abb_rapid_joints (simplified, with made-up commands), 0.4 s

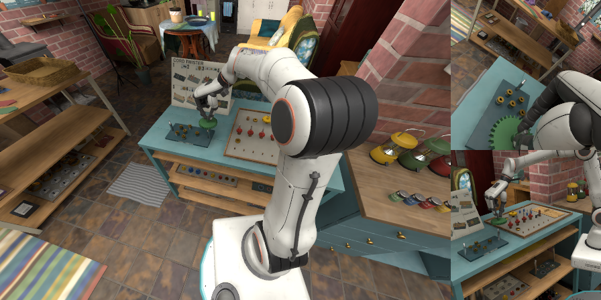R joints -5 11 96 21 68 -96, 613 179 174, 1 3 -100, 43 90 3, 0, tips 22 52 177, 23 77 178, 9 64 89, -14 61 80, -31 59 72. Torso joints 434. Base. Head -6 51. Camera 17 149 645, 62 -6 -78, -10 -100 0
MoveAbsJ [-4.6,11.3,95.8,21.2,68.1,-95.9], v10, fine, tool0;
g_MoveTo 0.0;
Set_thumb [21.6,52.2,176.7];
Set_index [23.1,76.9,178.4];
Set_middle [9.1,64.0,89.4];
Set_ring [-14.2,61.0,79.6];
Set_little [-31.5,59.2,72.0];
Set_torso [434.3];
Set_base [0.0,0.0,0.0];
Set_head [-5.7,51.3];

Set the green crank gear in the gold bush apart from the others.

MoveAbsJ [-10.2,19.5,90.2,24.8,63.7,-95.7], v200, fine, tool0;
Set_thumb [22.5,59.1,174.9];
Set_index [24.3,70.2,175.9];
Set_middle [9.1,63.9,89.1];
Set_ring [-14.3,60.8,79.6];
Set_little [-31.0,59.1,71.9];
Set_head [-5.8,51.3];
